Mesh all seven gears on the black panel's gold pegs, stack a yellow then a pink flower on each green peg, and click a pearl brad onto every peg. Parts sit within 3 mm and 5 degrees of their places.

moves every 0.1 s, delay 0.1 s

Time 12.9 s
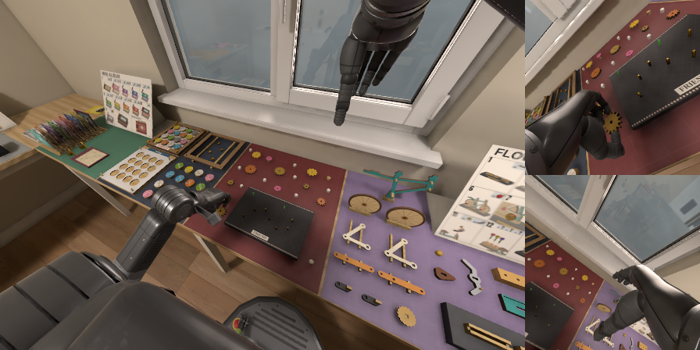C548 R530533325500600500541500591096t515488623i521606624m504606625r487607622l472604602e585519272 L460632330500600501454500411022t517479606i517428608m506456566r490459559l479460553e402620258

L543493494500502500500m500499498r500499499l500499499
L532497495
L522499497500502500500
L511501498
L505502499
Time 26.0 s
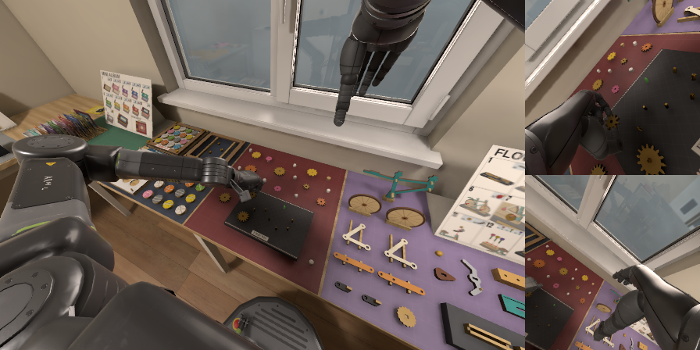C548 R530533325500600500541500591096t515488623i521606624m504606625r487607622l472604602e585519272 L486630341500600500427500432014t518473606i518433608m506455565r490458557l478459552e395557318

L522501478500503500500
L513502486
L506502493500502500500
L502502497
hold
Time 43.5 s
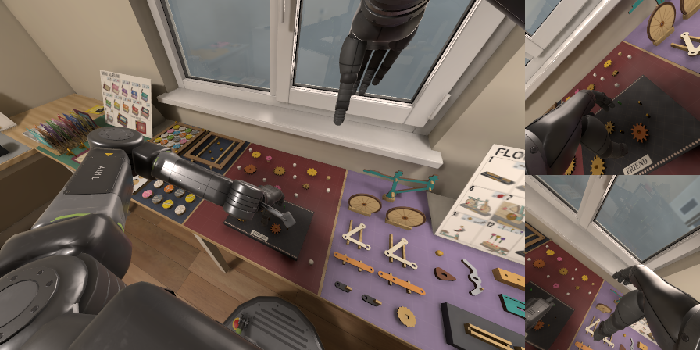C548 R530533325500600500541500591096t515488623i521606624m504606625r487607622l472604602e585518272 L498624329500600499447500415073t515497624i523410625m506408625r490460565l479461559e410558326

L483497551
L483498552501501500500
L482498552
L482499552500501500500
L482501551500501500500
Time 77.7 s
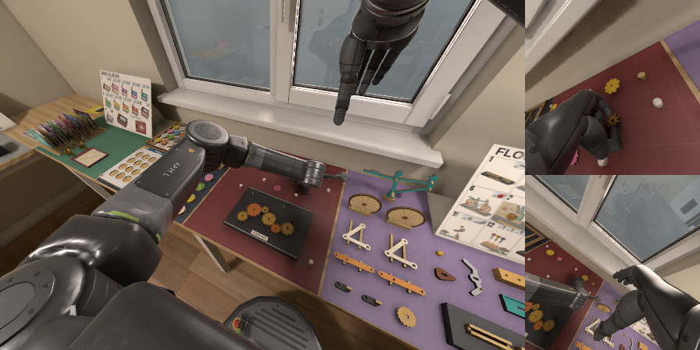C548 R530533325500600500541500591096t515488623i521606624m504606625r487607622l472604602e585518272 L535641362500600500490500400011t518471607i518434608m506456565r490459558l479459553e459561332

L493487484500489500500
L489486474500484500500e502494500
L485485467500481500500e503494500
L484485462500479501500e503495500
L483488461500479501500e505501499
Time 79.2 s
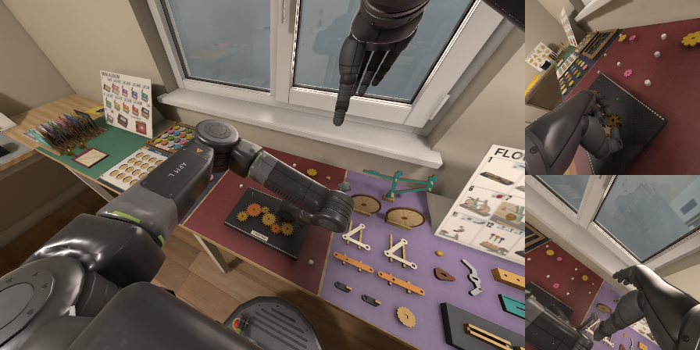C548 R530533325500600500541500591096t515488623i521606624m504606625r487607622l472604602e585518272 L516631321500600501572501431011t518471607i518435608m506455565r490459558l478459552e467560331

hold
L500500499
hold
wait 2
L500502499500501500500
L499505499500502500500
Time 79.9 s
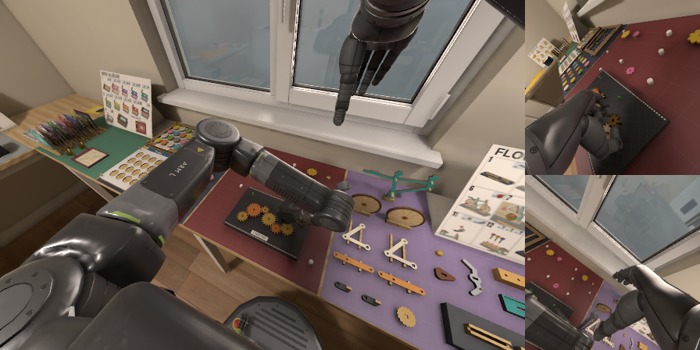C548 R530533325500600500541500591096t515488623i521606624m504606625r487607622l472604602e585518272 L516631320500600500573500432011t518471607i518435608m506455565r490459558l478459552e467560331

L499506499500502500500
L499504499
L500503500
L500503500
hold
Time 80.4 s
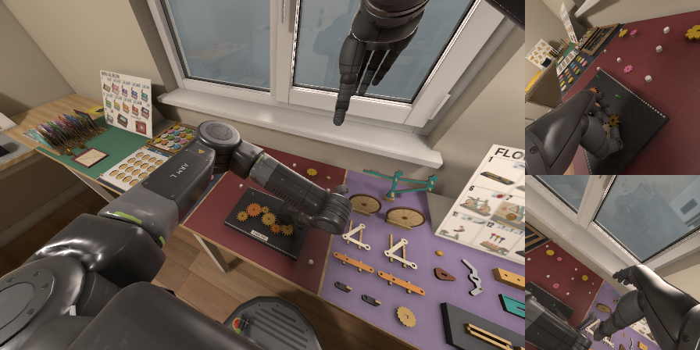C548 R530533325500600500541500591096t515488623i521606624m504606625r487607622l472604602e585518272 L515634320500600500572500430011t518471607i518435608m506455565r490459558l478459552e467561331

hold
L500499499
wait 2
L500503499
L500506499
L500507499
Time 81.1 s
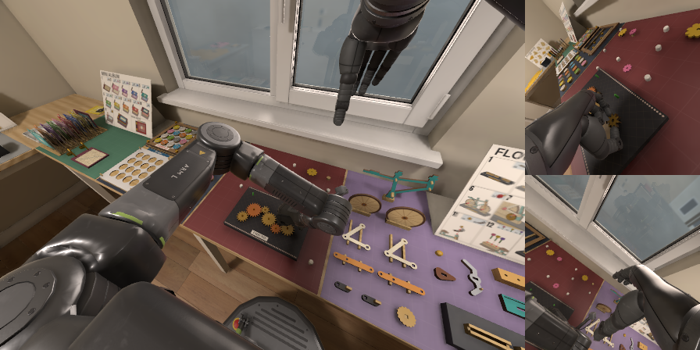C548 R530533325500600500541500591096t515488623i521606624m504606625r487607622l472604602e585518272 L516636320500600500572500430011t517471607i518434608m506455565r490459558l478459552e467562330

L500505499
hold
hold
hold
Lt500497499i500503499r500499499
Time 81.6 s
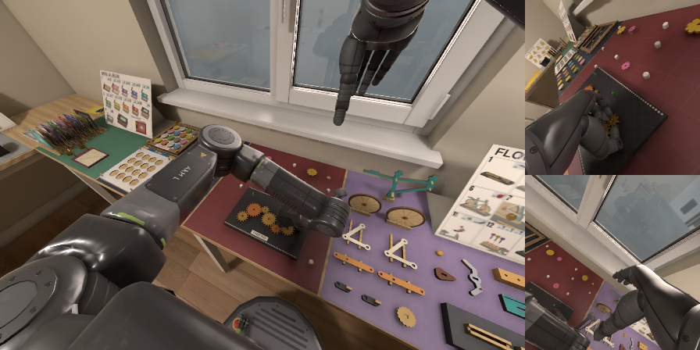C548 R530533325500600500541500591096t515488623i521606624m504606625r487607622l472604602e585518272 L516637320500600500572500430011t517471607i518434608m506455565r490459558l478459552e467563330

Lt500499500i500501500r500499500
Lt500501500i500499500r500501500
Lt500502500r500501500
Lt500503500i500498500
Lt500503500i500497500
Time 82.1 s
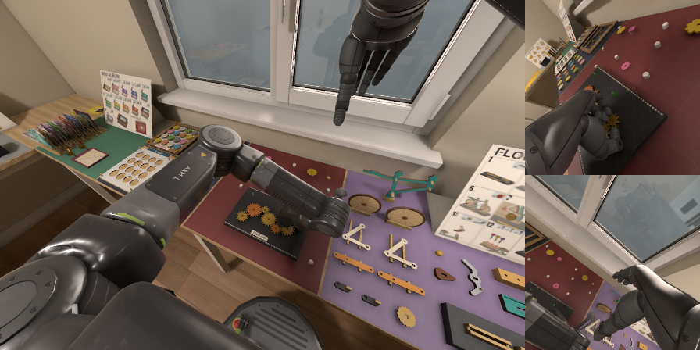C548 R530533325500600500541500591096t515488623i521606624m504606625r487607622l472604602e585518272 L516637320500600500572500430013t517473607i518433608m506455565r490459558l478459552e467563330

Lt499506500i499494500m500500502r500500501l500500501
Lt498509502i499489500m500501505r500500503l500500503
Lt498509501i499491500m500500506l500501503
Lm500500506l500500503
Lt499504499m500500505r500500502l500500502
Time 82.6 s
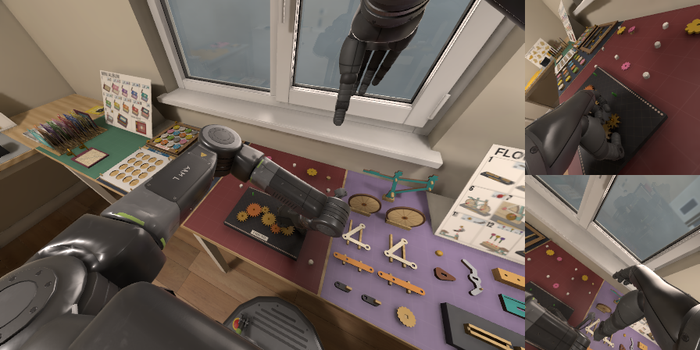C548 R530533325500600500541500591096t515488623i521606624m504606625r487607622l472604602e585518272 L516637320500600500572500430029t515483608i517422608m506456571r490459561l478460555e467563330

Lt500502499r500500502l500500502
Li499500500r500500502
L499495499r500500502l500500501
L499491499r500500502l501500501
L500488499r500500502
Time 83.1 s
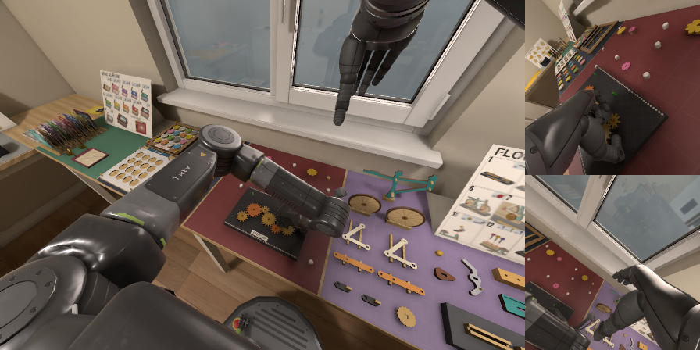C548 R530533325500600500541500591096t515488623i521606624m504606625r487607622l472604602e585518272 L515636320500600500572500430030t516484607i516422608m506456574r490459564l478459558e467563330

L501488500500501500500r500500502
L504489507500506500500l500501501
L507490515500511500500
L511492524500516500500
L515493530501519500500l501501501e496483503
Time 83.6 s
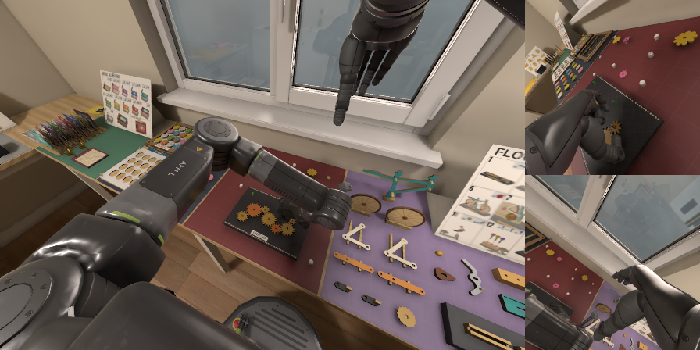C548 R530533325500600500541500591096t515488623i521606624m504606625r487607622l472604602e585518272 L518631326500600500562500422030t516484607i516422608m506456574r490459566l478461559e466558331

L517494534501521499500e496483502
L518496535500522499500
L517497535500521500500
L517499535500521500500
L517500535501521500500
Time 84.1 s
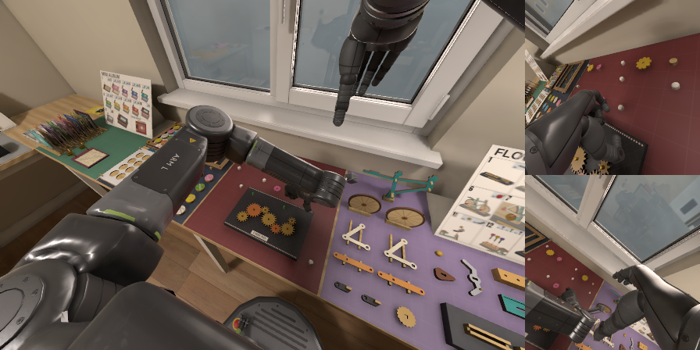C548 R530533325500600500541500591096t515488623i521606624m504606625r487607622l472604602e585519272 L526630341499600500534500406030t515484607i516422608m506456574r490459566l479461560e464553332

L517501534500521499500e496496501
L517501534500521499500e497497501
L518501535501521499500e497499501
L518503535501521499500e499504501
L518504535500521499500e500505500
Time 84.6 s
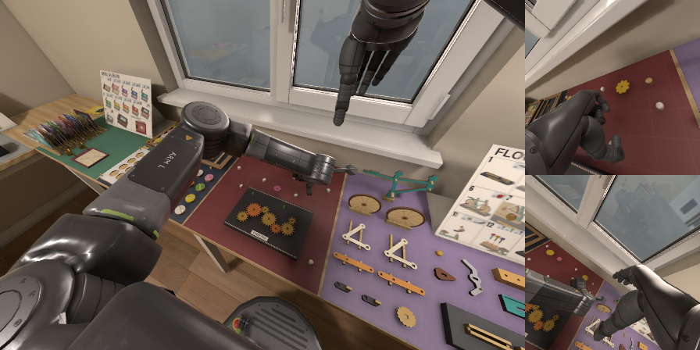C548 R530533325500600500541500591096t515488623i521606624m504606625r487607622l472604602e585518272 L536631360499600500495500400030t515484607i516422608m506456574r490459566l479461560e462551333

L518504535500521499500e502507499
L517505533500521499500e505509498
L516505531500521499500e506511498
L514505527501520499500e507511498
L511504520501518499500
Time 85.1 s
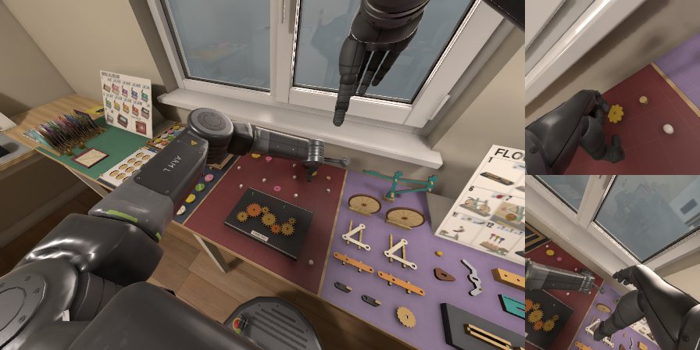C548 R530533325500600500541500591096t515488623i521606624m504606625r487607622l472604602e585518272 L544634377499600500461500408030t515484607i516422608m506456574r490459566l479461560e464555332

L507504512500514499500
L504503505500509499500
L502502501500505499500
hold
hold
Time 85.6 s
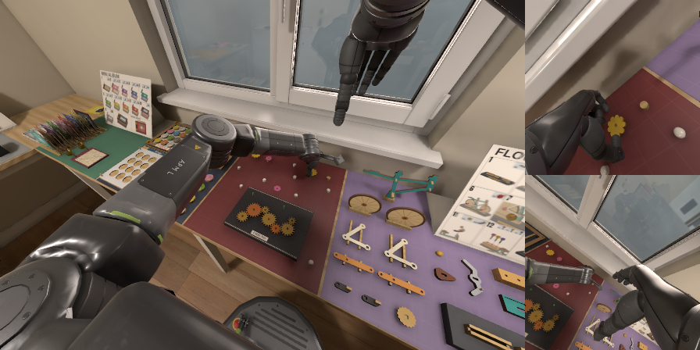C548 R530533325500600500541500591096t515488623i521606624m504606625r487607622l472604602e585518272 L546636380500600500447500415030t515484607i516422608m506456574r490459566l479461560e465558331

hold
L499505498
L499510498500499500500
L499511498
L500507499
L500504499
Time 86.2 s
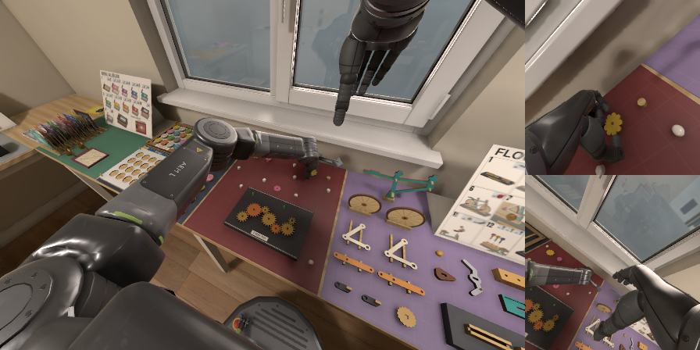C548 R530533325500600500541500591096t515488623i521606624m504606625r487607622l472604602e585518272 L546639380500600500448500415030t515484607i516422608m506456574r490459566l479461560e465560331

hold
hold
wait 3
L499498499
hold
hold
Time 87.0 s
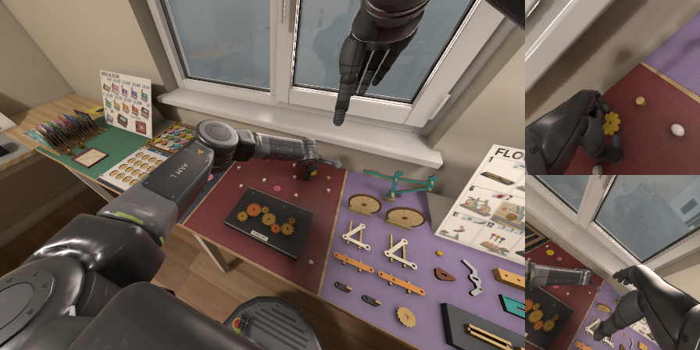C548 R530533325500600500541500591096t515488623i521606624m504606625r487607622l472604602e585518272 L546640380500600500448500415030t515484607i516422608m506456574r490459566l479461560e465561331

L499499499
hold
hold
Lt501495500i501505500
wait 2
Lt500496500i500504500
hold
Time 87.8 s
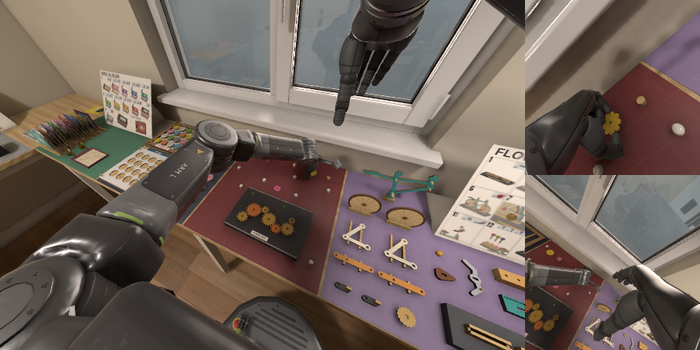C548 R530533325500600500541500591096t515488623i521606624m504606625r487607622l472604602e585518272 L546640380500600500448500415023t516479607i516427608m506456574r490459566l479461560e465561331

Lt500501499i500502499
Lt500500499i500502499m500500498r500500498l500499498
Li500503499m500500497r500500497l500500497
Lt500498499m500500497
L500498499t500497499m500500497r500500497l500500498
L500494499i500503499m500500497l500499498
L499490498r500499498
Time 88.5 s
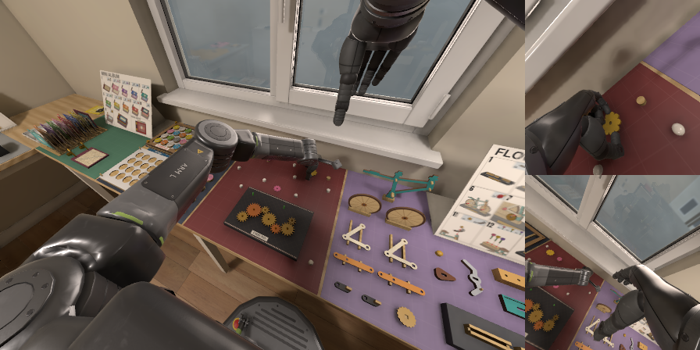C548 R530533325500600500541500591096t515488623i521606624m504606625r487607622l472604602e585518272 L546640380500600500448500415022t516479606i517428608m506456570r490459562l479461556e465561331

L493489491501497500500
L487490481500495500500e485486505
L479490471500492500500e477483506
L473488464500491500500e472483506
L469488459500491500500e470487505
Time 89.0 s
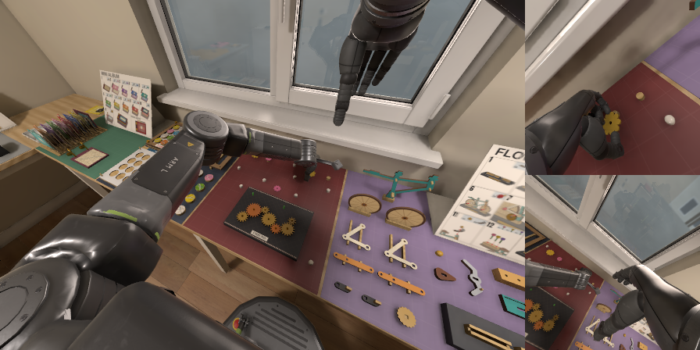C548 R530533325500600500541500591096t515488623i521606624m504606625r487607622l472604602e585518272 L540635372501600500455501411022t516479606i517428608m506456568r490459561l478460555e456554334

L469489458499491500500e472489503
L469491458499491500500e475492501
L469492458499490501500e478494500
L469494457499490501500e480497500
L470497458499491501500e484500500
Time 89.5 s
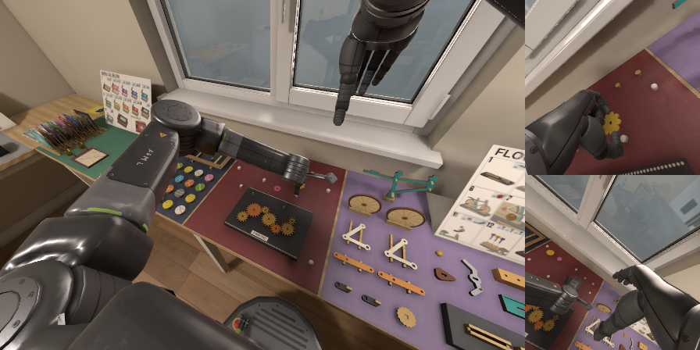C548 R530533325500600500541500591096t515488623i521606624m504606625r487607622l472604602e585518272 L526631355501600501468501405022t516479606i517428608m506456568r490459561l478460555e445550335

L472499461500491500500e486501500
L475500466500491500500e492504499
L481501474499492501500e497505499
L487502481499494501500e499504500
L494502490499496501500
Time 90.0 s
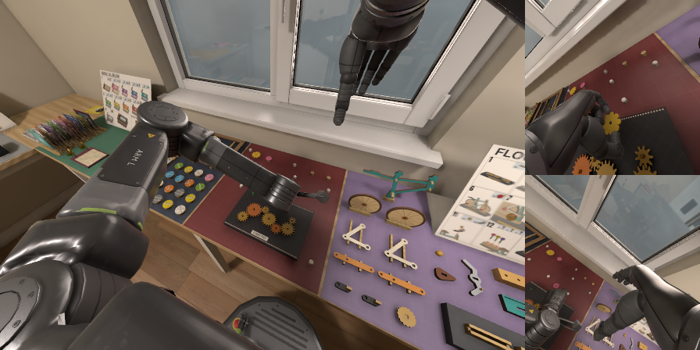C548 R530533325500600500541500591096t515488623i521606624m504606625r487607622l472604602e585519272 L512631337501600500484500401022t516479606i517428608m506456568r490459561l478460555e439551335

L498503496
L500502499500499500500
hold
hold
hold
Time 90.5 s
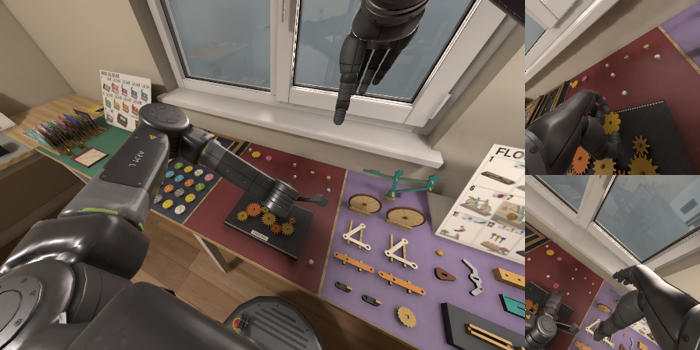C548 R530533325500600500541500591096t515488623i521606624m504606625r487607622l472604602e585518272 L511632335501600500487500401022t516479606i517428608m506456568r490459561l478460555e439552334

L501501498500501499500
L502503498500501498500
L501504498499501498500
L500503499
L500503500
L500503499
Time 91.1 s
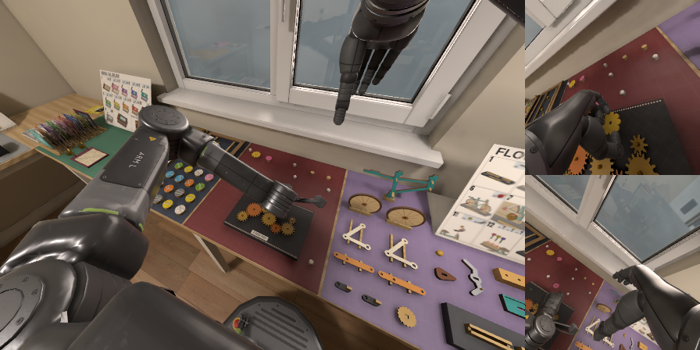C548 R530533325500600500541500591096t515488623i521606624m504606625r487607622l472604602e585518272 L512634335503600499486500401022t516479606i517428608m506456568r490459561l478460555e438553334

L501502499
hold
hold
hold
hold
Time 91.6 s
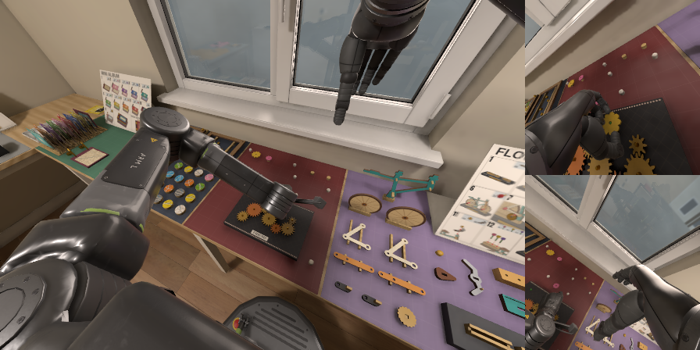C548 R530533325500600500541500591096t515488623i521606624m504606625r487607622l472604602e585518272 L512635335504600499486499401022t516479606i517428608m506456568r490459561l478460555e439554334

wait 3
L501502499
L501505499501499500500
L500507499
L500505498
hold
hold
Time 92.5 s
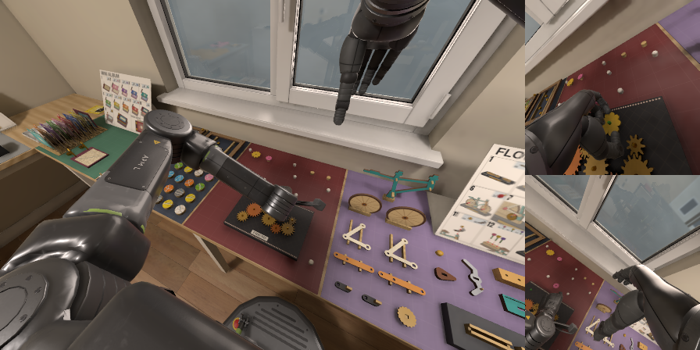C548 R530533325500600500541500591096t515488623i521606624m504606625r487607622l472604602e585518272 L512637335504600500487500401022t516479606i517428607m506456568r490459561l478460555e439556334

hold
Lt500499500i500502499
Lt500501500i500501500
Li500499500
Lt500502500i500498500
Lt500503500i500498500
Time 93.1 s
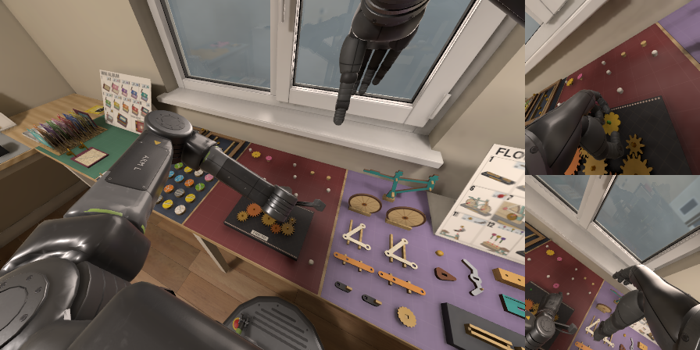C548 R530533325500600500541500591096t515488623i521606624m504606625r487607622l472604602e585518272 L512637335504600500487500401023t516479606i516426608m506456568r490459561l478460555e439556334

Lt499503500i499497500
Lt499503500
hold
L500497500t500501500i500499500m500500503r500500502l500500502
L500493500m500500504r500501503
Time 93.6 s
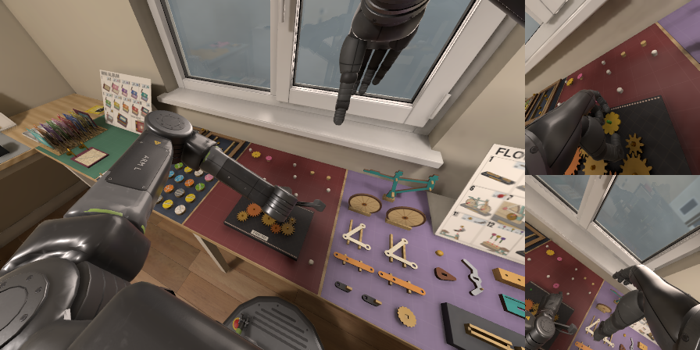C548 R530533325500600500541500591096t515488623i521606624m504606625r487607622l472604602e585518272 L512637335504600500487500401028t515483606i516423608m506456568r490459561l478460555e439556334

L500489500m500500505r500502503
L500487499r500501503l500500502
L500488501500503500500
L499491505500508501500m500500501e492490499
L498494510500514501500r500500501e486488498
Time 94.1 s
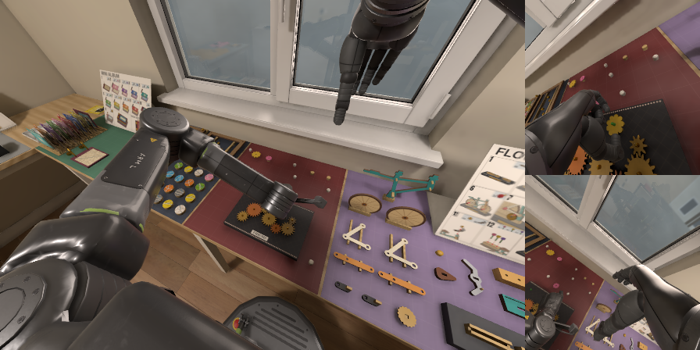C548 R530533325500600500541500591096t515488623i521606624m504606625r487607622l472604602e585518272 L512633335504600500484500401028t515483606i516423608m506456574r490460565l478460558e437553334

L497494513500518500500l501501501e480487497
L497494516501520500500e476487497
L497495517501521500500
L497497518501521500500
L497500518500520500500
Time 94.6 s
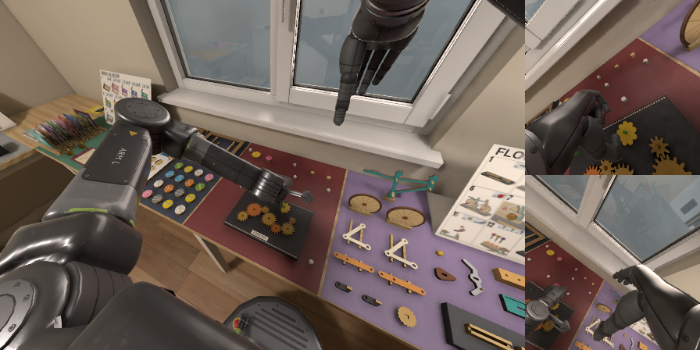C548 R530533325500600500541500591096t515488623i521606624m504606625r487607622l472604602e585518272 L511631343502600499454501411028t515483606i516423608m506456574r490460566l479461559e427547333

L497502517500520501500
L497504516501521501500
L497505516501521500500e490499497
L497506516500521500500e490504497
L497506516500521500500e493506498
